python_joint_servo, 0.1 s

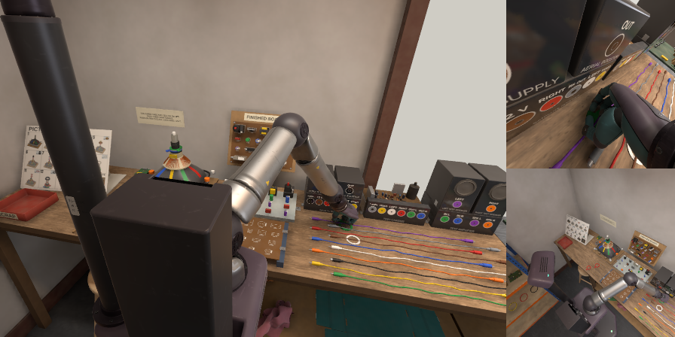R joints 21 69 -17 75 32 1 13, 622 -356 -5, 18 10 -98, 46 -89 0, 3, tips 18 33 106, 19 58 108, 7 45 64, -10 41 57, -22 42 51. Torso joints 683. Base. Camera -335 -149 708, 87 16 -46, 20 -98 3
arm.servo_j([0.364, 1.202, -0.302, 1.309, 0.564, 0.023, 0.222])
arm.gripper.move(0.003)
arm.move_thumb(0.018, 0.033, 0.106)
arm.move_index(0.019, 0.058, 0.108)
arm.move_middle(0.007, 0.045, 0.064)
arm.move_ring(-0.010, 0.041, 0.057)
arm.move_little(-0.022, 0.042, 0.051)
torso.move(0.683)
base.move(0.000, 0.000, 0.000)

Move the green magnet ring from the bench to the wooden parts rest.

arm.servo_j([0.371, 1.203, -0.286, 1.299, 0.565, 0.017, 0.222])
arm.gripper.move(0.000)
arm.move_thumb(0.018, 0.037, 0.104)
arm.move_index(0.020, 0.053, 0.105)
arm.move_middle(0.007, 0.045, 0.063)
arm.move_ring(-0.011, 0.042, 0.056)
arm.move_little(-0.021, 0.041, 0.052)
